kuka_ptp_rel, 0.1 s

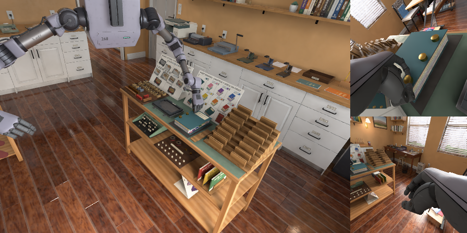R joints 5 65 81 117 -77 -41, 419 -479 307, -19 49 -85, 81 57 15, 14, tips 15 32 125, 22 62 125, 5 61 126, -11 40 66, -27 37 60. L joints -39 48 96 64 -20 -28, 255 494 48, 0 1 -100, -96 29 0, 6, tips 15 -31 108, 22 -60 109, 5 -45 63, -12 -42 56, -28 -39 51. Torso joints 628. Base. Camera 1257 -332 867, -69 45 -56, 50 86 8

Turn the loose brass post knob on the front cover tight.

R: PTP_REL {A1 0.07, A2 0.00, A3 -0.07, A4 -0.02, A5 -0.07, A6 -0.01}
R: GRIP(13.9)
L: PTP_REL {A1 2.49, A2 0.96, A3 -2.27, A4 7.92, A5 -5.61, A6 -12.80}
L: GRIP(0.0)
